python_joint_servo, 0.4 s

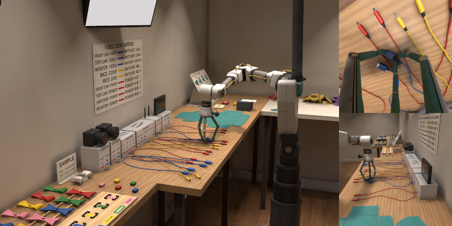R joints 98 42 -105 125 87 -79 47, 485 -113 15, -1 -1 -100, 82 57 -1, 35, tips 0 -40 199, 14 8 200, -14 8 200. Torso joints 336. Base. Camera -155 2176 717, 35 -91 -22, -93 -36 0
arm.servo_j([1.708, 0.737, -1.839, 2.173, 1.512, -1.373, 0.827])
arm.gripper.move(0.035)
arm.move_thumb(0.000, -0.040, 0.199)
arm.move_index(0.014, 0.008, 0.200)
arm.move_middle(-0.014, 0.008, 0.200)
torso.move(0.336)
base.move(0.000, 0.000, 0.000)

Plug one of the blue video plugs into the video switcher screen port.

arm.servo_j([1.707, 0.740, -1.840, 2.176, 1.506, -1.369, 0.829])
arm.gripper.move(0.022)
arm.move_thumb(0.000, -0.039, 0.200)
arm.move_index(0.006, 0.003, 0.200)
arm.move_middle(-0.006, 0.003, 0.200)
